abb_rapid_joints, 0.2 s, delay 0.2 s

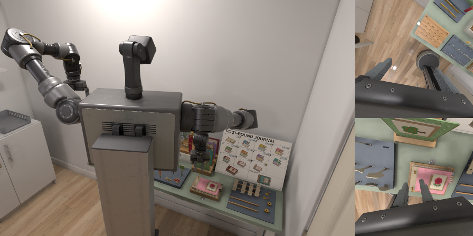R joints 67 45 -104 120 -71 -29 -21, 356 -282 923, 0 0 -100, 4 -100 0, 29. L joints -24 133 24 117 -65 31 142, 425 436 1291, 0 0 -100, 0 -100 0, 110. Torso joints 917. Base. Camera -719 -216 1797, 89 6 -45, 8 -100 3
T_ROB_R: MoveAbsJ [66.6,45.0,-103.7,119.7,-70.6,-29.2,-20.7], vmax, fine, tool0;
T_ROB_R: g_MoveTo 29.1;
T_ROB_L: MoveAbsJ [-23.7,132.8,24.0,116.8,-64.9,30.9,141.9], vmax, fine, tool0;
T_ROB_L: g_MoveTo 110.0;
Set_torso [917.3];
Set_base [0.0,0.0,0.0];

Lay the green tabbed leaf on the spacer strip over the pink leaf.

T_ROB_R: MoveAbsJ [76.9,45.5,-107.1,118.8,-70.5,-20.6,-47.6], vmax, fine, tool0;
T_ROB_L: MoveAbsJ [-23.7,132.8,24.0,116.8,-64.9,30.9,141.8], vmax, fine, tool0;
Set_base [0.2,-0.1,0.0];
